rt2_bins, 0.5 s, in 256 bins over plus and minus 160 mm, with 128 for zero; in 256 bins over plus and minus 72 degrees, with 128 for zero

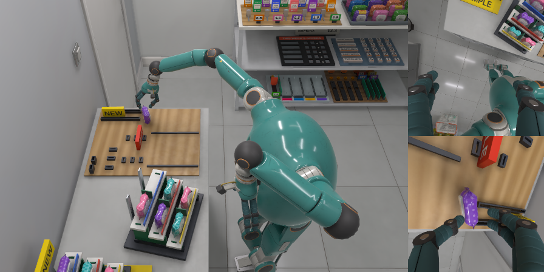R 467 -659 106, 35 1 -94, 94 3 35, 39, tips 0 -29 145, 12 28 147, -12 27 147. L 279 323 523, 0 0 -100, 0 -100 0, 126, tips 0 75 145, 12 -74 147, -12 -74 147. Base. Camera 544 954 1543, -16 -67 -73, -97 25 -1

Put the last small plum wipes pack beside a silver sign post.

0 128 128 124 128 127 127 176 128 128 128 128 128 128 128 128 128 128 128 128 128 128 128 0 128 128 128 128 128 128 128 128 128 128 128 128
